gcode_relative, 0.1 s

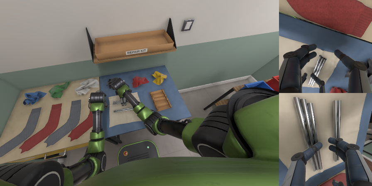R 506 25 813, -40 0 -92, -92 5 40, 15, tips 0 -17 146, 12 15 146, -12 16 147. L 530 181 843, 6 0 -100, 98 21 6, 46, tips 0 32 146, 12 -31 147, -12 -31 146. Base. Camera 98 -15 1604, 51 -12 -85, -23 -97 0

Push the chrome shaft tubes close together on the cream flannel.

T1 G91 G1 X0.0 Y0.0 Z0.0 A0.0 B0.0 C0.0 S26.4
T2 G91 G1 X0.0 Y0.0 Z0.0 A0.0 B0.0 C0.0 S46.0
